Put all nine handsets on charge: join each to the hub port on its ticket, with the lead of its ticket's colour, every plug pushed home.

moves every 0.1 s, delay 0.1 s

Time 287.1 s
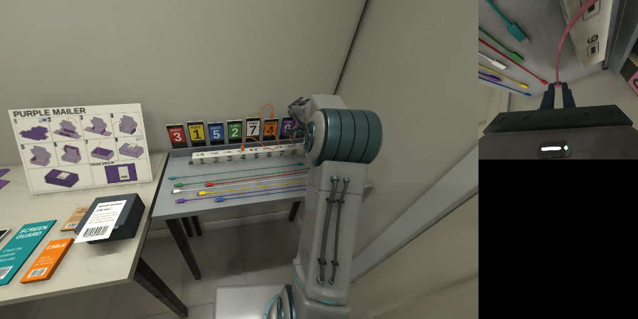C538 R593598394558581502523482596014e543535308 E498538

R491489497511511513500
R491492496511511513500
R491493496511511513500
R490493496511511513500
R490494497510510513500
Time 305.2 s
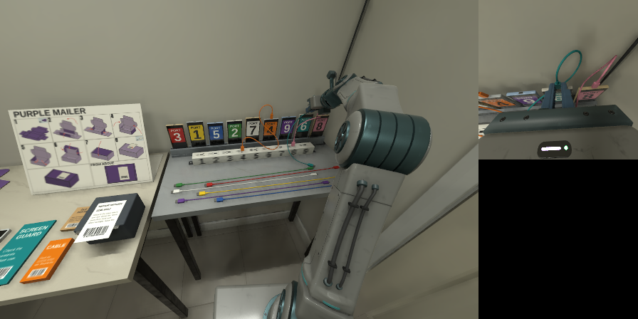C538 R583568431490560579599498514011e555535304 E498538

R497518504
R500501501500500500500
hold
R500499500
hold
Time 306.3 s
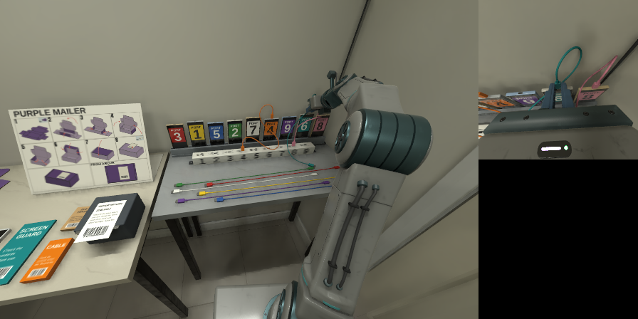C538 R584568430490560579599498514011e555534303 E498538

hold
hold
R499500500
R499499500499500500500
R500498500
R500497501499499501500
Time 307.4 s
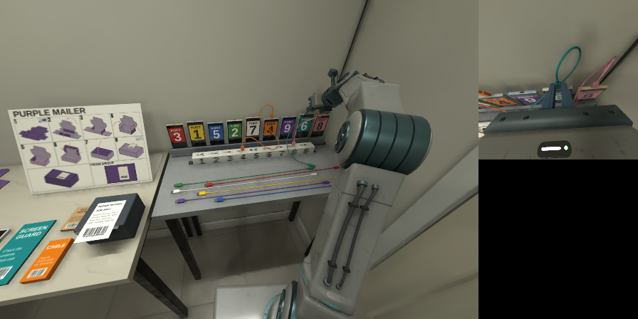C538 R583567429489561578599499515011e555534303 E498538

R499500496
R499500496
R499500498
R499502500
R500504502
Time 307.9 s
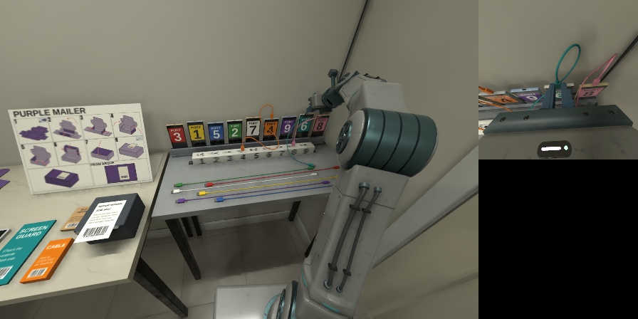C538 R583567428489561578599499515011e554534302 E498538

R500503501
R500502502
R500501503
R500500504
R499500504
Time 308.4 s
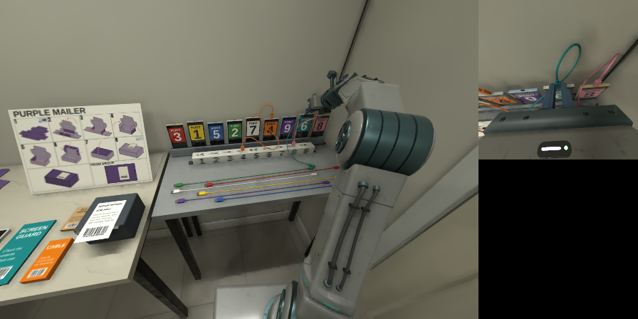C538 R583568429489561578599499515011e555534303 E498538

R499499504
R499500504
hold
hold
R500502500
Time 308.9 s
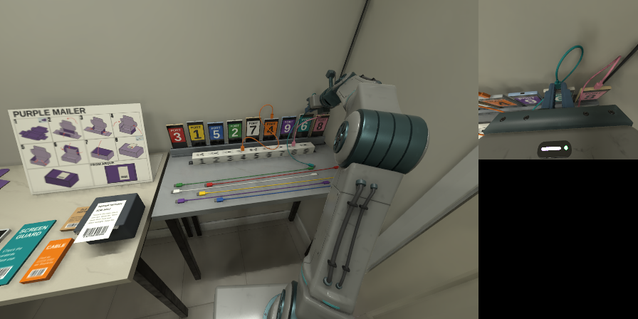C538 R582568431489561578599499515011e555535304 E498538

R500504500499500500500
R501506500
R501507500
R500509501
R500511501498500500500
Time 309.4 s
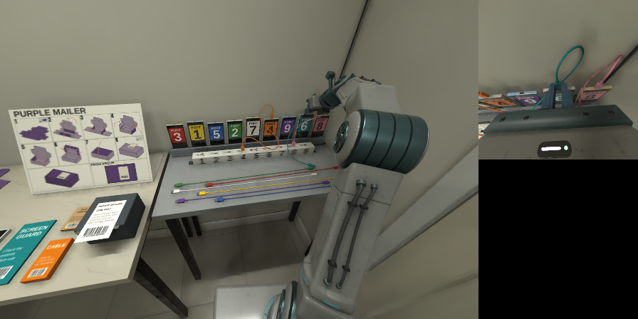C538 R582569431489561579599499515011e555535305 E498538

R500513502497500500500
R500515502
R500516502496500500500
R499516503
R499518503
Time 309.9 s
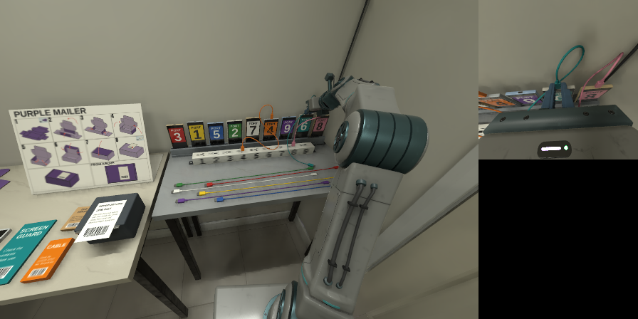C538 R583570431490561579599498515011e555535305 E498538

R500501501500500500500
hold
hold
hold
hold
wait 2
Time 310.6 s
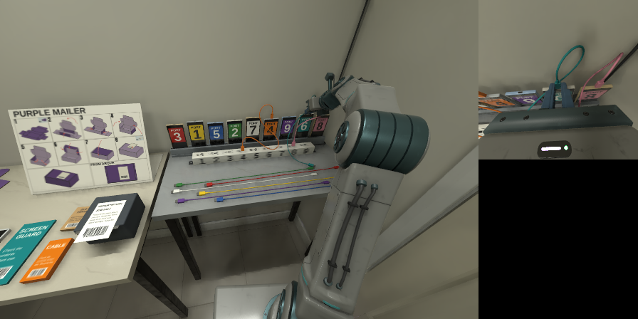C538 R582570431490561579599498514011e555535304 E498538

R500501500
hold
hold
R500501500499500500517
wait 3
R501498495
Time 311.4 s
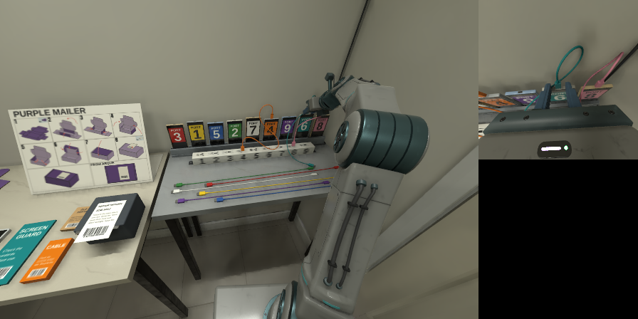C538 R583571431490561578599498514028e555535304 E498538

R502496487499499499500
R504493477498498497500
R506491468495496495500
R507492461492494492500
R508493458489493490500
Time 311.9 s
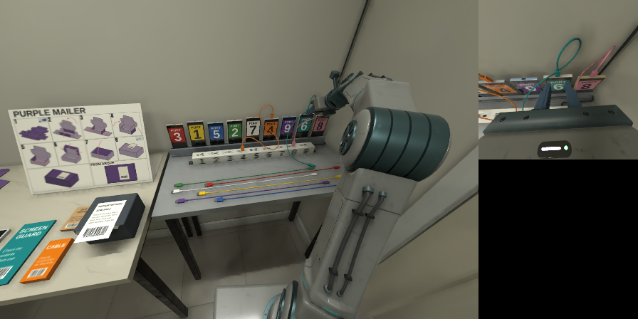C538 R585568418490567574598493520028e553531296 E498538

R506496461488492488500
R503499466487491487500
R499502474487491487500
R497503481487491488500
R495505485487491488494
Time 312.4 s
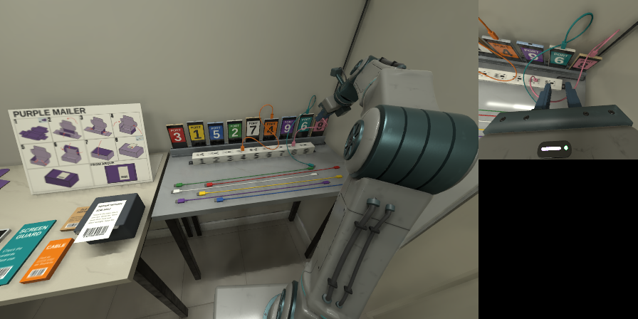C538 R585567402497584555589478539028e550529291 E498538

R493506488487492487500
R492506490487492487500
R491506492487492487500
R491507493487491488500
R489507493487491488500
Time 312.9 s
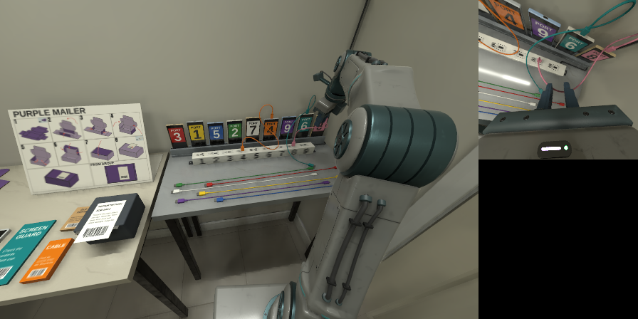C538 R581570397509593537578471555022e547530294 E498538

R490507494487491488500
R489508495487491487500
R489508496487492487500
R489508496487492487500
R489508496487491488500
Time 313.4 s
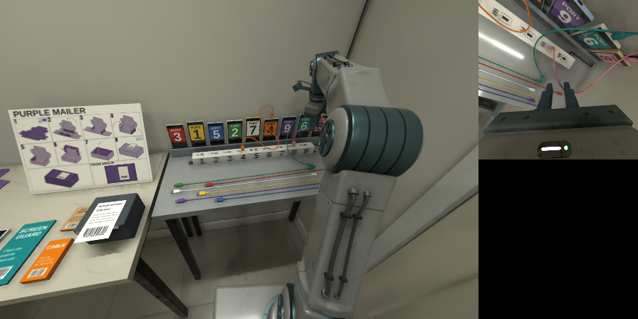C538 R576574395526595518562470573022e544531300 E498538

R488509497488491488500
R488508497488491488500
R488509497487491487500
R488509497487492487500
R488509498488492487500
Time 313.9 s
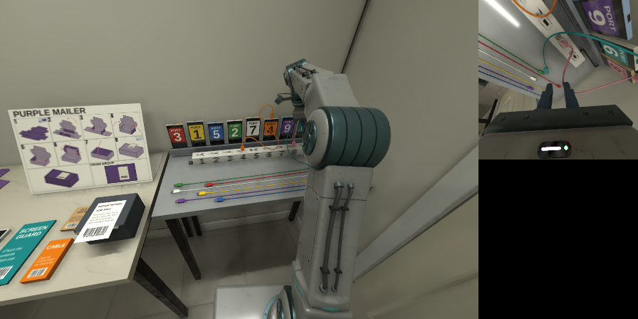C538 R570579393546589501542477588022e539533305 E498538

R488508498488491488500
R488508498487491488500
R488508498487492488500
R488510499488492488500
R489508499489492489500
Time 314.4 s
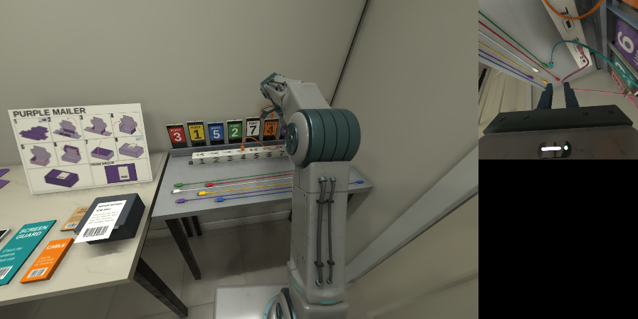C538 R564583392562578492526489596022e533536310 E498538

R490507499490493490500
R492506500492495492500
R494504499494496493500
R496503499496497496500
hold
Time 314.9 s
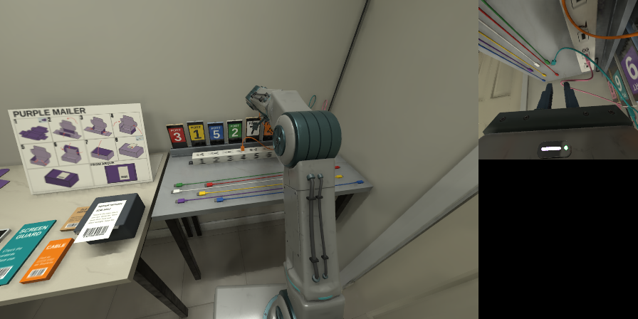C538 R560585392573567488516500599022e530538313 E498538

R500500500
hold
hold
R507502495500503499515
R514504490500506498500
R522508484499510498500
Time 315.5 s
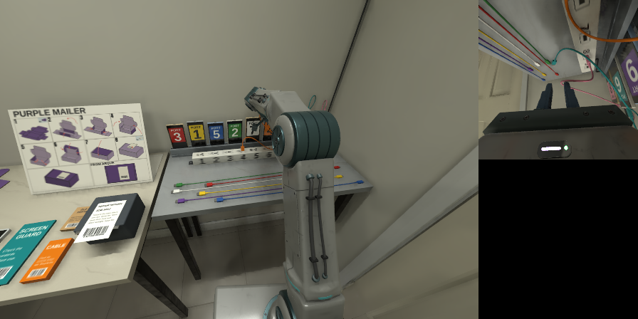C538 R562586391573567486518500598037e530538313 E498538

R526512483499511498500
R526524489500511498500
R523534496500509499500
R517538501500506499500
R514534502
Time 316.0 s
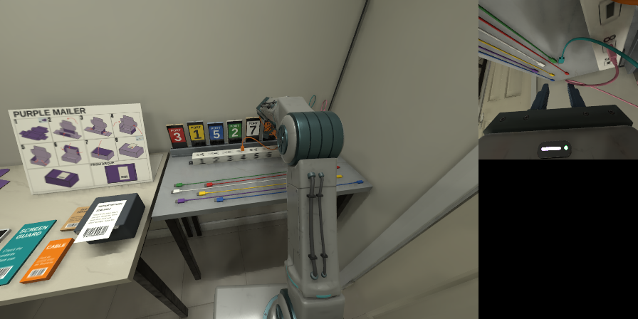C538 R574597386572564474535500594037e533540317 E498538

R510526501
R507519500
R504510499
hold
hold
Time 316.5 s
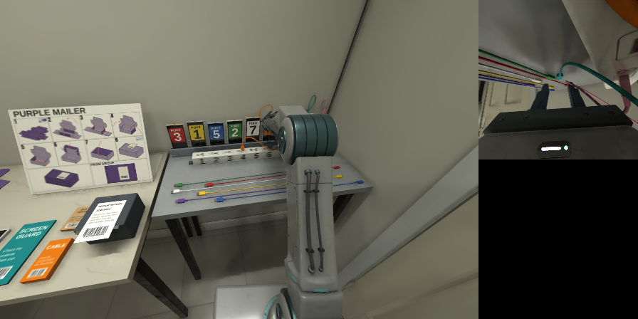C538 R578607386572564473536499593037e534542319 E498538

R500500499
hold
R503503499499500501486
R509508499499499501500
R512511498
R510510498
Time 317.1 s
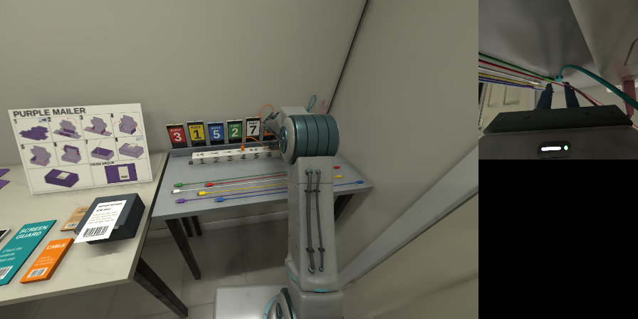C538 R580610386572564473535500594023e535542320 E498538

R506508498
R503507499
R501505499
R500505499
R500505499499500501477
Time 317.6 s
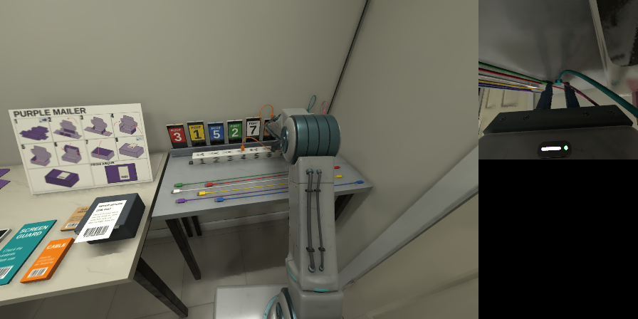C538 R582612386572564474535499594023e536542320 E498538

hold
R501506500
hold
hold
hold
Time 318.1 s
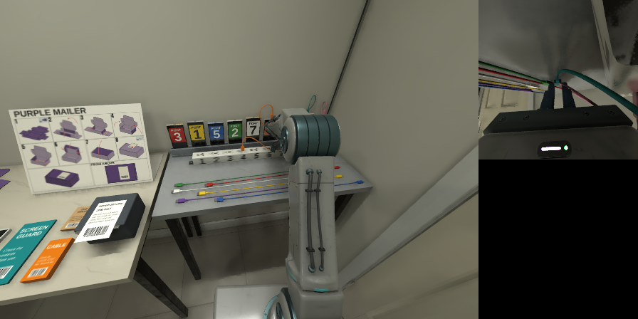C538 R582612386572564474535500594014e536542320 E498538

R501497500502501502500
R500489500504503504500
R498480499506505506500
R495477499508506508500
R491477499511508509500
R488479499513509510500
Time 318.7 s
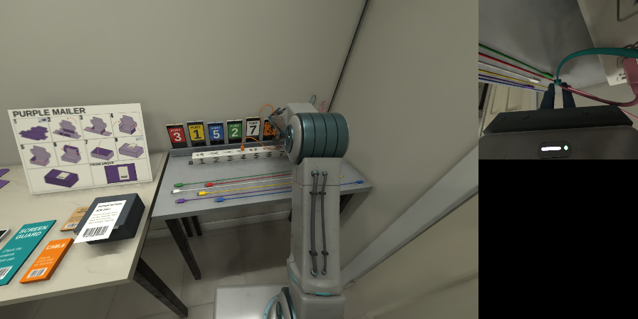C538 R580604385564573476541494591014e537539314 E498538

R486482499513509511500
R486485498513509511500
R485487498513509511500
R483490498514509511500
R483492498514509512500
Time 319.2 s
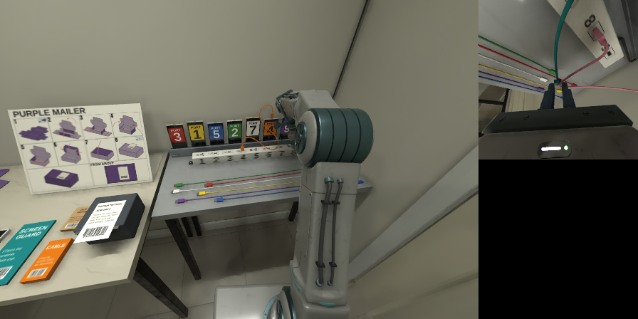C538 R573596384546588486557483580014e539533305 E498538

R483493498514509512500
R483494498513509511500
R482495497513509511500
R482496497513509511500
R482496497513509512500
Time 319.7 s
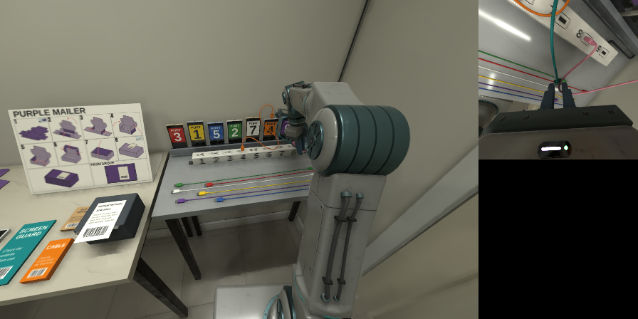C538 R564593383527596503573478565014e539529294 E498538

R481497498513509512500
R482497497514509511500
R481498497514509511500
R481498497513508511500
R481498498513508512500
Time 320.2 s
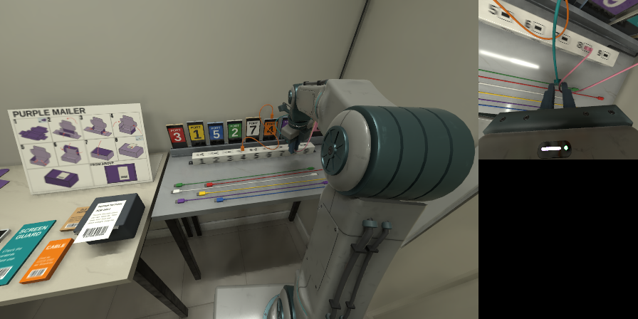C538 R555592383510597524586479547014e539525281 E498538

R480497497513508512500
R480498498513509512500
R481499500513509511500
R482502504513509511500
R482502507514508511500
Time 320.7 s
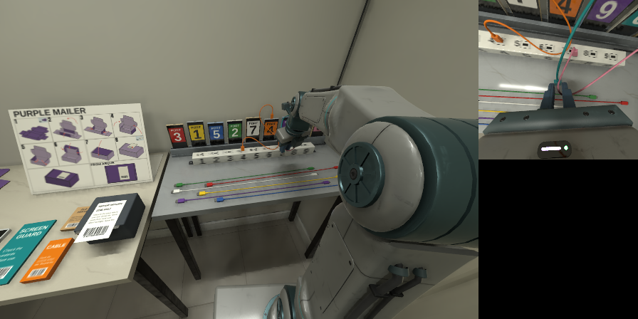C538 R545592383497589545595489529014e537524270 E498538

R485507516513508510500
R488512524511507509500
R490514531508506507500
R492511533506504505500
R494507530
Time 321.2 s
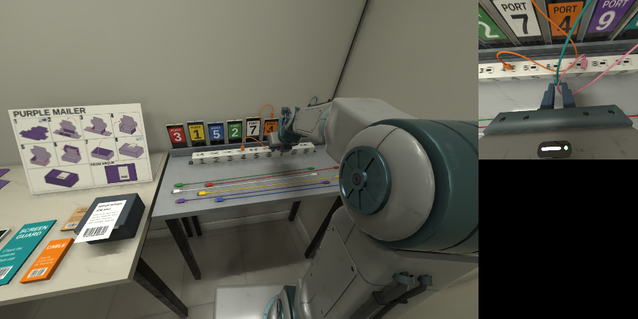C538 R539596394491578562599499516014e538524276 E498538

R497504522
R498500512501500500500
hold
R500499500
hold
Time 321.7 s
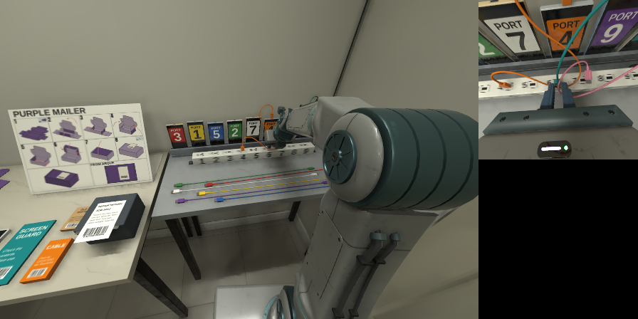C538 R538598401490576564599500515014e538525281 E498538

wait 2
R500500500
R499501502
R499502504
R498502506
R498502505
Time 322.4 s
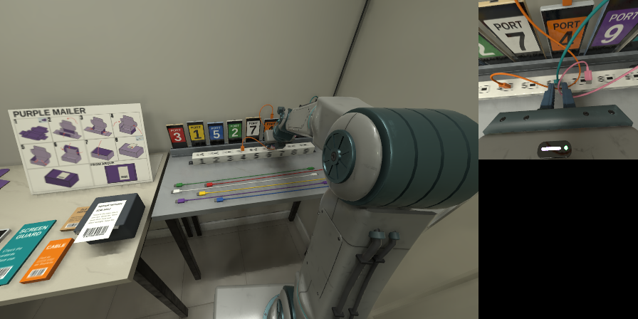C538 R537598402490577564599500515014e538526283 E498538

R498504503
R499505501
R500506501
R500506501
R500508501
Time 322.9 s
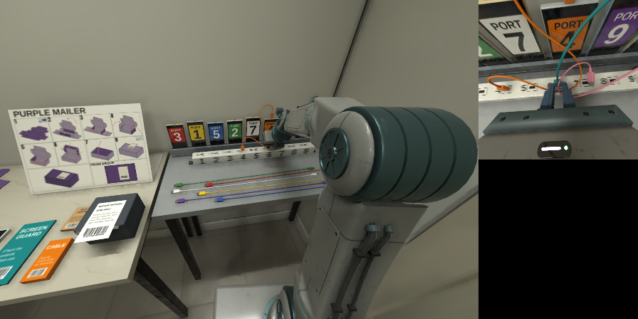C538 R537600404490576564599500515014e538526284 E498538

R500509501
R500511501497499500500
R500513501
R500515502497500499500
R500516502
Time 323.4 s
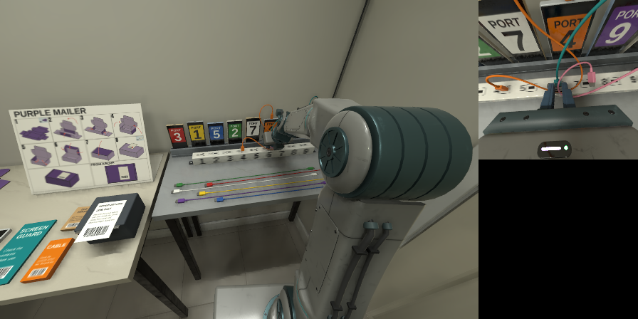C538 R537601404490576564599500515015e538526286 E498538

R500516502496500499500
R500515502496500500500
hold
R500501502500500500500
hold
